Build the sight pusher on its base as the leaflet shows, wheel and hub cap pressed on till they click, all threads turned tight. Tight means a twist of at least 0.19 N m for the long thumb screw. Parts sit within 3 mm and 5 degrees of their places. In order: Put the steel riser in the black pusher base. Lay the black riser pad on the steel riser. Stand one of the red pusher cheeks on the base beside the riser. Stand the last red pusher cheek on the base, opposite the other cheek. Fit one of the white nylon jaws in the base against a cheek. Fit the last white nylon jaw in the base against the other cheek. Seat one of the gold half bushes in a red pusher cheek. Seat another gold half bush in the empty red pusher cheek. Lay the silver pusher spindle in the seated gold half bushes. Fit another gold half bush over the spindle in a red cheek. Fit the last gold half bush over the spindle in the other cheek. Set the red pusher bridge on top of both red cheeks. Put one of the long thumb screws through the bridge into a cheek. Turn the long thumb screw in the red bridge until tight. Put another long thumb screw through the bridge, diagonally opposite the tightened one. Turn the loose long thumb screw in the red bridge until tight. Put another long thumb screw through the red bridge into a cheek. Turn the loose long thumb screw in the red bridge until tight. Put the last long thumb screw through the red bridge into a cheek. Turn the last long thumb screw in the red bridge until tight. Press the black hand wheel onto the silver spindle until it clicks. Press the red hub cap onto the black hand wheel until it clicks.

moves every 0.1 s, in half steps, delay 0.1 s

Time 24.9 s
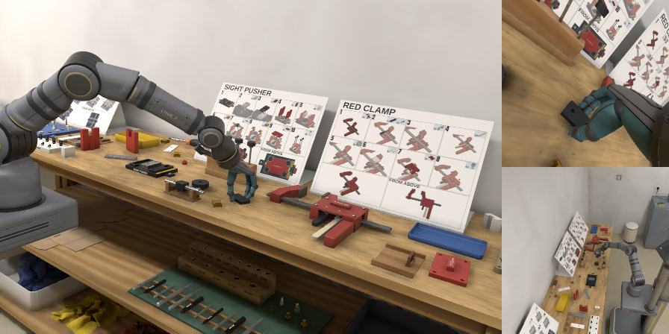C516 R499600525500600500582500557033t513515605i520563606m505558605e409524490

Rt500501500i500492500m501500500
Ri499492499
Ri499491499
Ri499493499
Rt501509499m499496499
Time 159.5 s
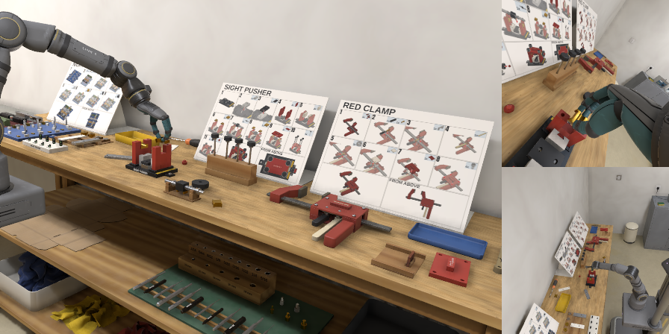C516 R436574572514598514584496446013t513526604i520552604m506551605e341505540

hold
R500500500
R500500500
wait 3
R502502499504494501500
R502504499508490502500
R502506499508488502500
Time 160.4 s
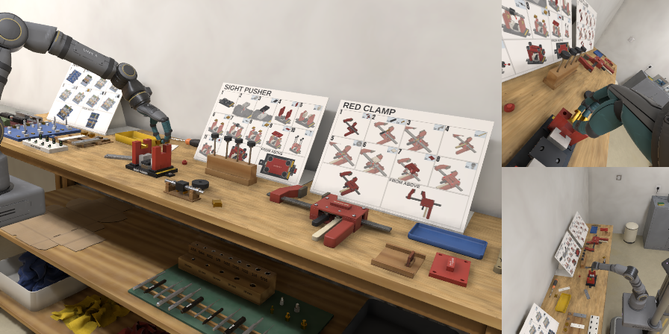C516 R436576572513598515584497446013t513526604i520552604m506551605e341505541

R502506499506490502500
R503504497504494501500
R504504495503496503500
R505504497506498508500
R505504497508498515500
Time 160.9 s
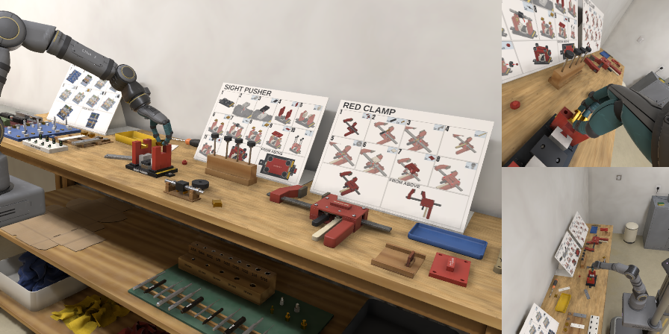C516 R436577572510597520588501452013t513526604i520552604m506551605e342504538

R507502498511498518500
R506502495513498519500
R505502497511498518500
R503500497508498515500
R501500498501498511500
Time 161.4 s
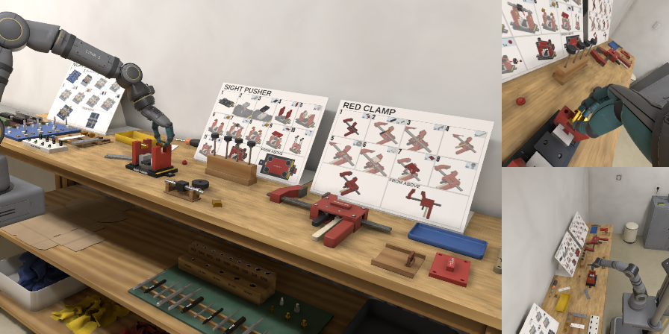C516 R437578571498596528587515454013t513526604i520552604m506551605e346505537

R501500498496500507500
R499502502489500507500
R501504502487500509500
R503504505485500510500
R505502504483500509500
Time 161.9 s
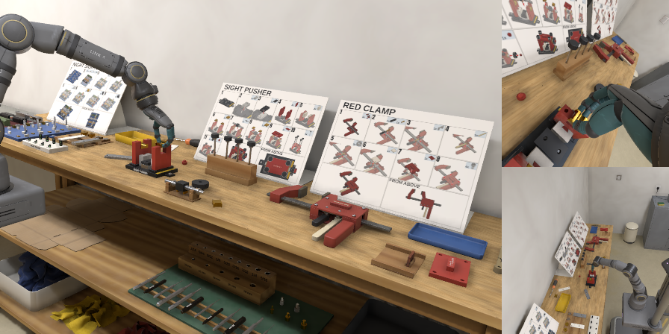C516 R436578571491597524586520454013t513526604i520552604m506551605e348506539

R503502503485500510500
R503502503489500507500
R501502502494500505500
hold
hold
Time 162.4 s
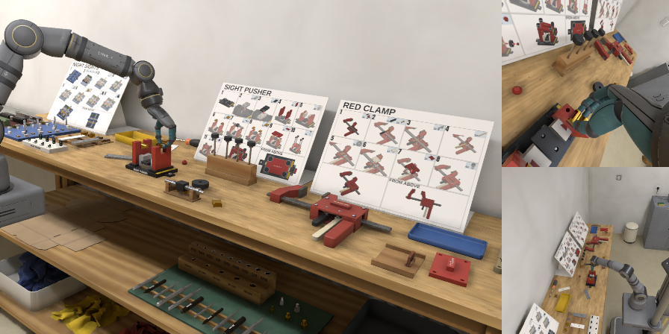C516 R437579572485598515585521451013t513526604i520552604m506551605e351509543

hold
R500502500
R500506500
R500510500
R502514501
R502518501
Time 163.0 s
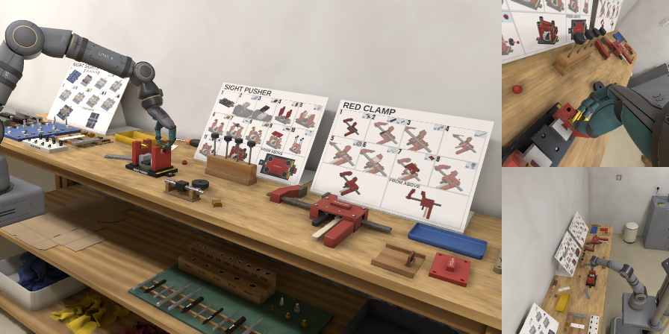C516 R437580572485598514585520452013t513526604i520552604m506551605e351509543

R502520501
R502516501
R500510500
R500506500
R500502500
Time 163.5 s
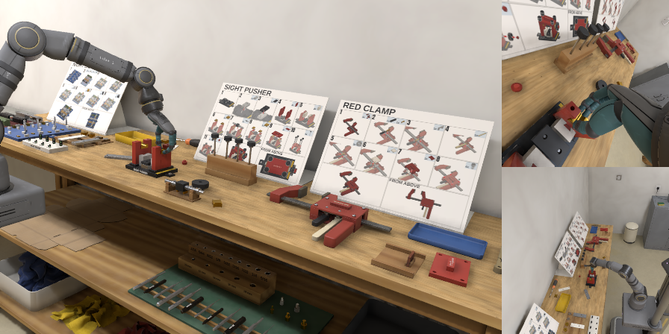C516 R437584572485598514585520452013t513526604i520552604m506551605e352510544

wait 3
Rt500503499i500499500m500498499
Rt500499500i500499500m500499500
Ri500501500m500501500
Rt500498500i500502500m500502500
Rt500498500i500503500m500503500
Rt500496500i500504500m500503500
Rt500489500i500510500m500511500
Rt500488500
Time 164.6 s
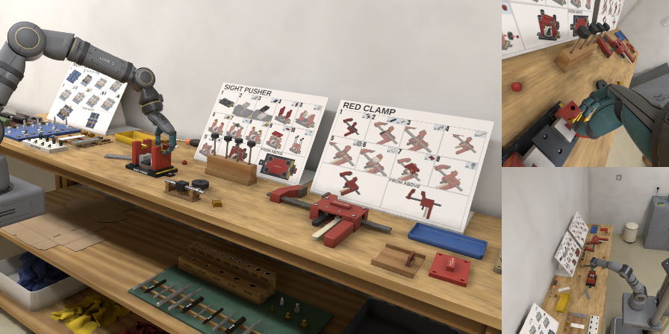C516 R437584572485598514585520452018t513523604i520555604m506554605e352510544

Ri500506501
Rt500498501
hold
hold
hold
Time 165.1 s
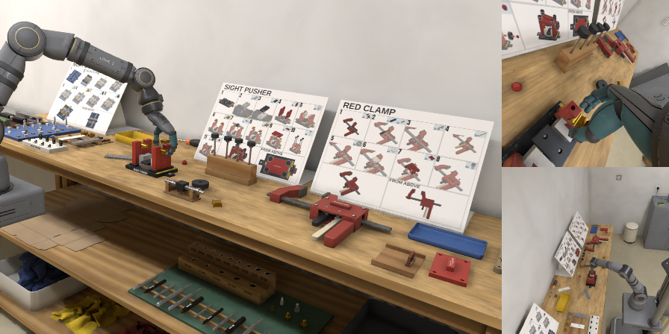C516 R437584572485598514585520452037t513513605i520563605m506563605e352510544

Rt500501500
Ri500501500
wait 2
R500490500t500498500i500503500m500503500
R500480500
R500462500498496499500
R502450501498490499500
R502446499499480498500
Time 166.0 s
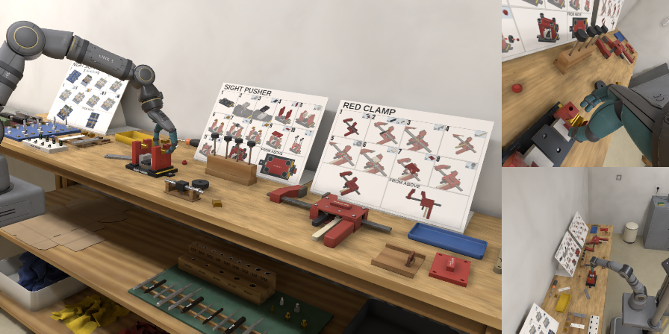C516 R437581572485598514585520452041t513513605i520567605m506566605e351509543

R506452493499472498500
R509464482497464495500
R517476470495458494500
R522488454495456494500
R528494446497456495500
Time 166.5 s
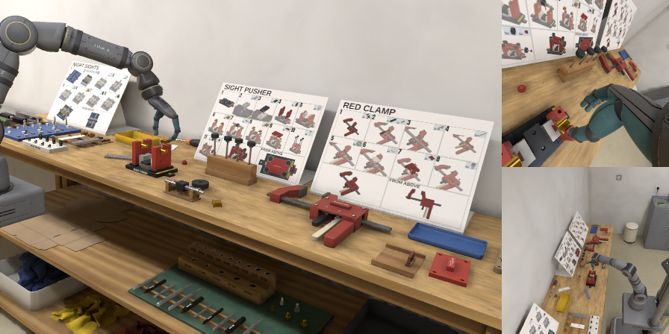C516 R439571568485599508595516475041t513513605i520567605m506566605e350506536

R530498440499456496500
R530500440499456496500
R530500440498456493500
R530500440498456493500
R531500438500456494500
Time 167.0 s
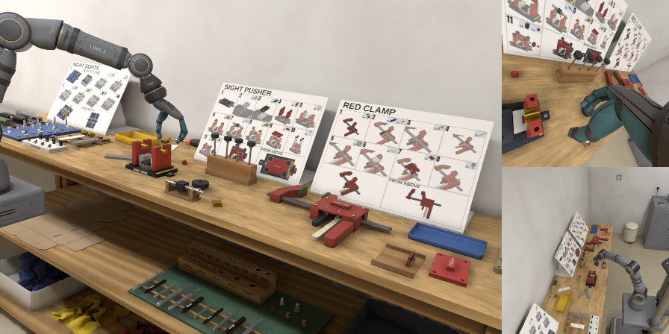C516 R445571555487599502599512508041t513513605i520567605m506566605e352504529

R531500438500456494500
R530500440500456494500
R530500440500456494500
R530500440502456494500
R531500438502456494500
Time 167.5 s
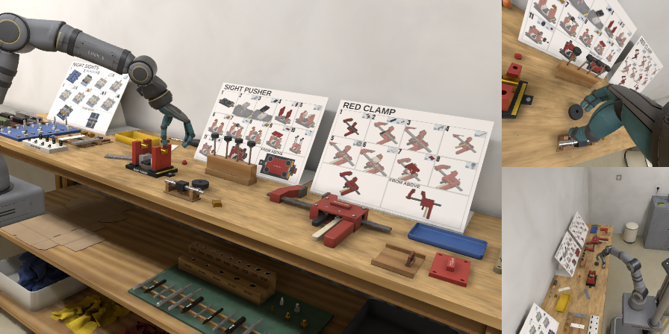C516 R451571542492600498592508537041t513513605i520567605m506566605e356505524

R530500440502456494500
R530504442502456494500
R525516451502456494500
R518534459504456495500
R511552476504460495500
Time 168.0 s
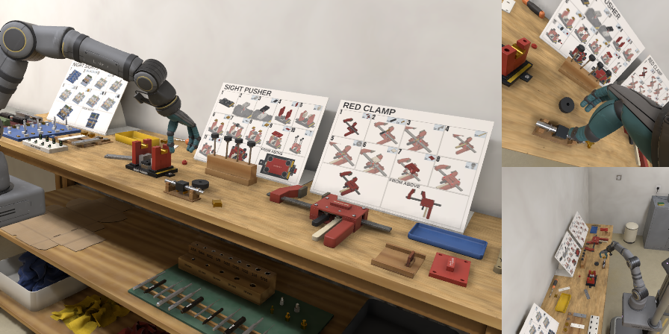C516 R458572529497600498575504566041t513513605i520567605m506566605e365509518

R506564487504466495500
R502558499501476496500
R500542500501484498500
R499522502
hold
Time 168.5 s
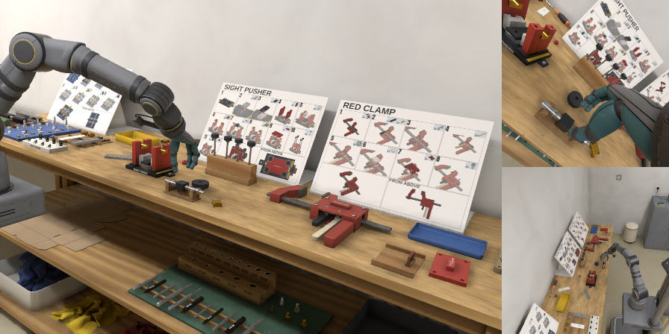C516 R459583526500600499557501582041t513513605i520567605m506566605e372515513

hold
R500500500
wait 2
R499506502
R499514502
R499526502502500501500
R499534502
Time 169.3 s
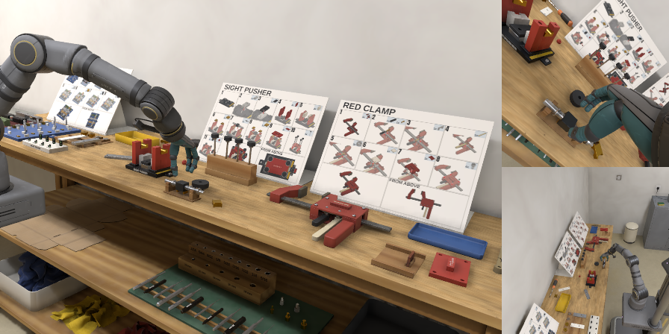C516 R459586526500600499556501583041t513513605i520567605m506566605e373515513

R499538502
R499536502
R499528502
R499518502
hold
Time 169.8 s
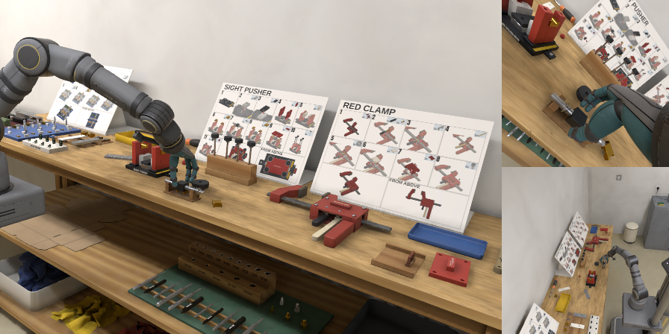C516 R459593526500600500556500583041t513513605i520567605m506566605e375517513

hold
R500500500
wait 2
Rt500506500i500495500m500495500
hold
Rt500506500i500495500m500495500
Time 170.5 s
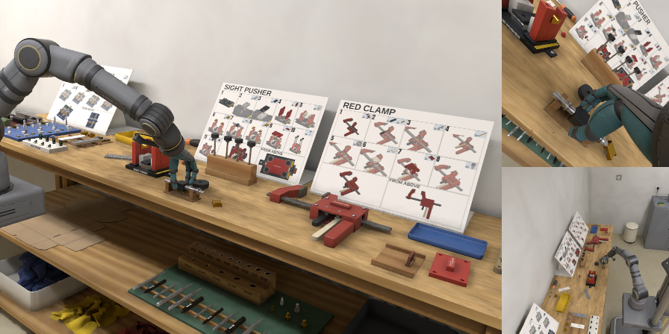C516 R459594526500600500556500583034t513516605i520563606m506563605e375517512

Rt500505500i500494500m500495500
Rt500505500i500495500m500495500
Rt500505500i500494500m500495500
Rt500505500i500494500m500495500
Rt500505500i500499500m499500500
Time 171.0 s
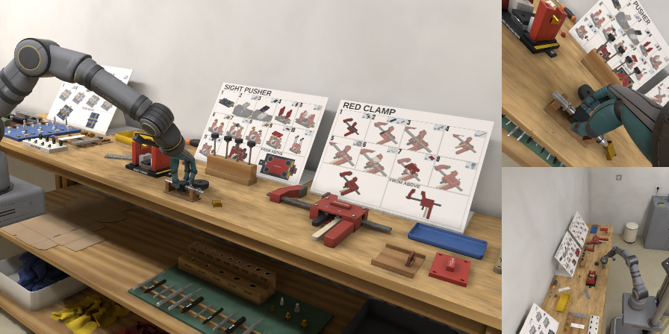C516 R459594526500600500556500583022t513522605i520557606m506557605e375517512

Rt500504498i500498499m499498499
Rt501511496i499495498m499495498
Rt501516494i499491497m500492497
Rm500492497
R499494502
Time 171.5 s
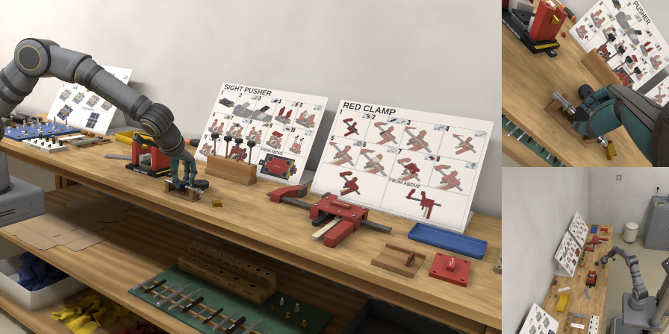C516 R459594526500600500556500583019t513525604i520556605m505556605e375517512

R499484502i499491498
R498466508
R491448516
R480432534
R465422554
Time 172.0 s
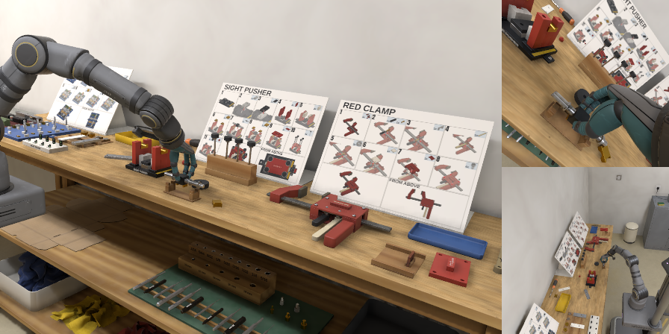C516 R458589528500600500556500583019t513524604i520556605m505556605e374516513

R453422574
R445426586
R439440595
R435456602
R433476607
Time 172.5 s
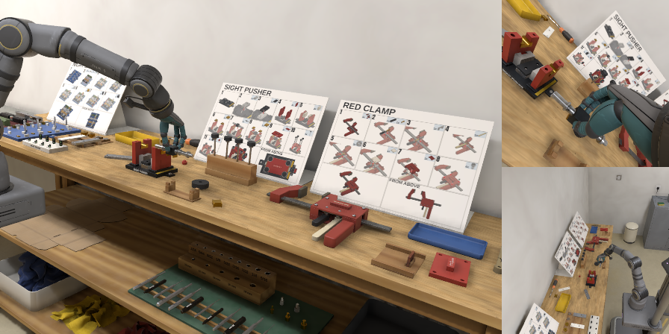C516 R446572547500600500556500583019t513524604i520556605m505556605e358505519

R432492611
R432502609
R430508609
R438514598
R450520579
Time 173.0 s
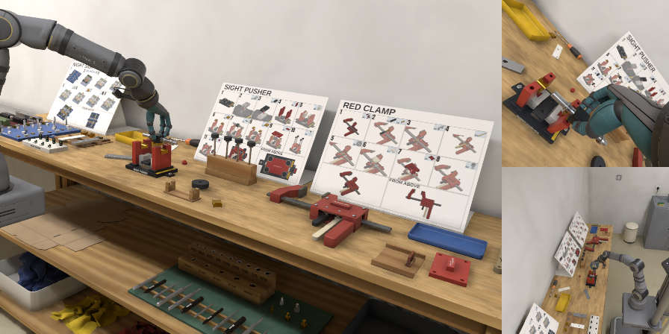C516 R432573569500600500556500583019t513524604i520556605m505556605e350502522

R468522553
R484520527
R495514511
hold
hold
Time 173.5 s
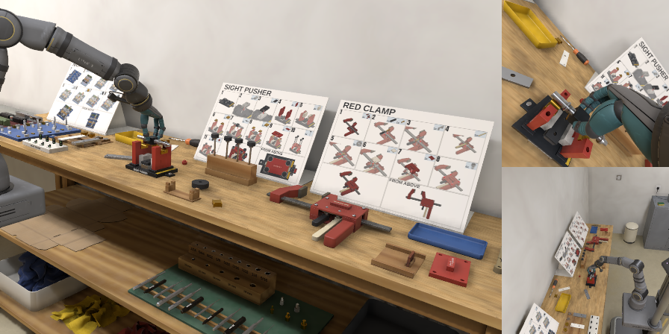C516 R426577579500600500556500583019t513524604i520556605m505556605e348502524

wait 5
R501500498
R501504498
R501508498499502498500
R501512498
R500514500
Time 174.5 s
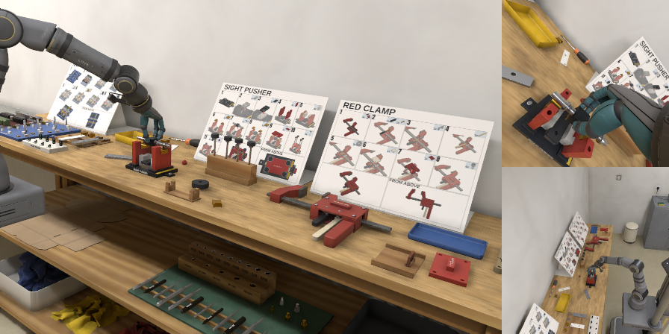C516 R426578578500600500556500583019t513524604i520556605m505556605e348502524

R500516500
R500514500
R500510500
R500506500
Rt502514496m500492497
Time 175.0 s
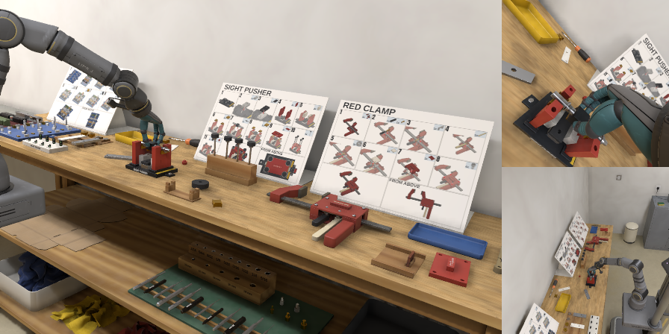C516 R426582578501600500557500582019t513524604i520556605m505556605e349503524

hold
hold
hold
Rt501507499i499495499m500496499
Rt499500500i499500500m499500500
Rt500499500i500501500m500501500
